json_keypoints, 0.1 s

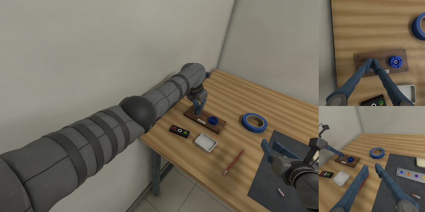R 563 -230 142, 87 13 -47, 14 -99 -1, 22. L 768 39 52, 29 -22 -93, -58 -82 1, 0. Camera 119 35 639, 69 23 -68, 33 -94 1
{"right": {"points": [458.2, -245.2, 198.4, 560.0, -209.2, 141.9, 565.9, -250.8, 141.7]}, "left": {"points": [733.2, 64.7, 163.8, 761.9, 30.5, 52.0, 773.6, 47.0, 51.8]}}

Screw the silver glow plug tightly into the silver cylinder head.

{"right": {"points": [458.4, -245.0, 198.3, 560.1, -209.1, 141.8, 566.0, -250.7, 141.6]}, "left": {"points": [734.5, 77.9, 161.0, 752.0, 26.5, 52.5, 779.8, 48.0, 52.5]}}
